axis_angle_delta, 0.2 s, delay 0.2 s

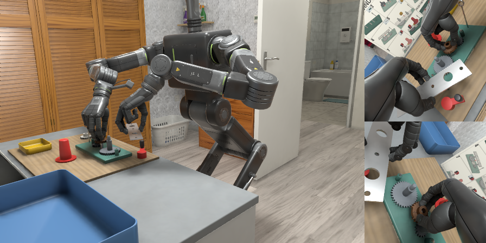R 536 32 73, 0 0 -100, 82 57 0, 14, tips 16 33 124, 23 62 125, 6 62 125, -10 40 59, -21 40 54. L 486 165 111, 0 0 -100, -88 47 0, 32, tips 15 -24 124, 24 -71 125, 7 -71 125, -10 -43 56, -22 -42 51. Base. Camera 996 966 361, -65 -72 -24, -74 68 -3

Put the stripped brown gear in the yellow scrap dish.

right position: 2.8 -3.8 4.6; rotation: -0.01 -0.01 -1.00 7.0; gripper: 0.0; thumb: -0.1 1.3 -0.4; index: -0.1 -0.5 -0.2; middle: 0.0 -0.6 -0.3; ring: -0.1 0.2 -0.3; little: 0.0 0.1 -0.2
left position: 0.0 0.0 0.0; gripper: 1.8; thumb: 0.3 -2.8 -0.9; index: -0.1 1.5 -0.3; middle: -0.1 1.4 -0.4; ring: 0.0 0.0 0.0; little: 0.1 0.0 0.0
base: 0.0 0.0 0.0
